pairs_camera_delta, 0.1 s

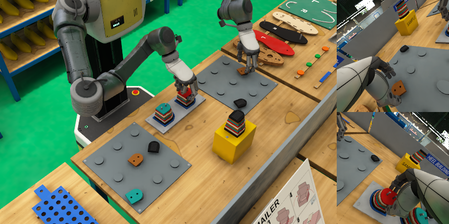R 65 -78 1383, 0 68 74, 72 51 -47, 43, tips 13 19 134, 26 79 135, 7 78 136, -11 47 60. L 321 -201 1518, 0 67 74, -40 -68 62, 58, tips 13 -14 134, 26 -87 136, 7 -88 136, -11 -43 71. Base. Camera 1837, 0 -67 -74

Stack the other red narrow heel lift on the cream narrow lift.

R: position x=+0 y=+1 z=+1 grip=+2 thumb thumb_x=+0 thumb_y=-1 thumb_z=+0 index index_x=+0 index_y=+2 index_z=+0 middle middle_x=+0 middle_y=+2 middle_z=+0 ring ring_x=+0 ring_y=-1 ring_z=+0 | L: position x=+0 y=+0 z=+0 thumb thumb_x=+0 thumb_y=+0 thumb_z=+0 index index_x=+0 index_y=+0 index_z=+0 middle middle_x=+0 middle_y=+0 middle_z=+0 ring ring_x=+0 ring_y=+0 ring_z=-1 | base forward=+0 left=+0 turn_left=+0.0
